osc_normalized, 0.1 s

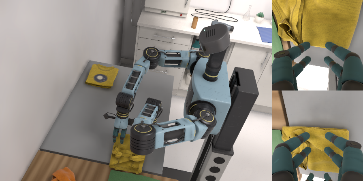R 418 159 65, 0 22 -98, 0 -98 -22, 30, tips 19 -24 131, 19 23 131, -19 23 131, -19 -23 131. L 280 156 65, 0 21 -98, 0 -98 -21, 30, tips 19 23 131, 19 -23 131, -19 -23 131, -19 23 131. Base. Camera 274 1063 1152, 8 -76 -64, -98 -18 10

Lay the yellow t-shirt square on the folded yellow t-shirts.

[-0.007, -0.042, 0.002, 0.000, 0.000, 0.000, 0.33, 0.000, 0.000, 0.000, 0.000, 0.000, 0.000, 0.000, 0.000, 0.000, 0.000, 0.000, 0.000, -0.007, -0.035, 0.004, 0.000, 0.000, 0.000, 0.34, 0.000, 0.000, 0.000, 0.000, 0.000, 0.000, 0.000, 0.000, 0.000, 0.000, 0.000, 0.000, 0.000, 0.000, 0.000]
